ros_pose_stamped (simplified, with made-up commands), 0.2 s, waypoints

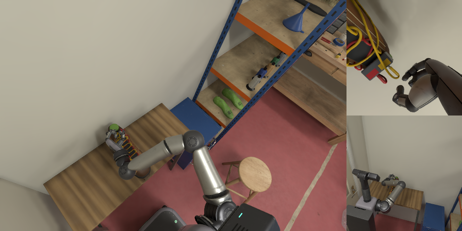R 614 -86 251, 60 -80 0, 80 60 0, 5, tips 14 26 91, 15 52 92, 6 36 62, -9 34 56. Base. Camera 251 88 1043, 27 -46 -84, -68 -71 17
pose: {position: {x: 0.6140, y: -0.0855, z: 0.2515}, orientation: {x: 0.317, y: 0.634, z: -0.315, w: 0.631}}
gripper: {position: 0.0053}
thumb: {thumb_x: 0.0142, thumb_y: 0.0264, thumb_z: 0.0906}
index: {index_x: 0.0149, index_y: 0.0523, index_z: 0.0919}
middle: {middle_x: 0.0056, middle_y: 0.0363, middle_z: 0.0620}
ring: {ring_x: -0.0087, ring_y: 0.0336, ring_z: 0.0555}
base: {forward: 0.0000, left: 0.0000, turn_left: 0.000}

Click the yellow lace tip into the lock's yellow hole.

pose: {position: {x: 0.6068, y: -0.0915, z: 0.2443}, orientation: {x: 0.317, y: 0.634, z: -0.315, w: 0.631}}
gripper: {position: 0.0059}
thumb: {thumb_x: 0.0149, thumb_y: 0.0260, thumb_z: 0.0908}
index: {index_x: 0.0149, index_y: 0.0522, index_z: 0.0919}
middle: {middle_x: 0.0056, middle_y: 0.0362, middle_z: 0.0620}
ring: {ring_x: -0.0087, ring_y: 0.0335, ring_z: 0.0556}
base: {forward: 0.0001, left: 0.0000, turn_left: 0.000}
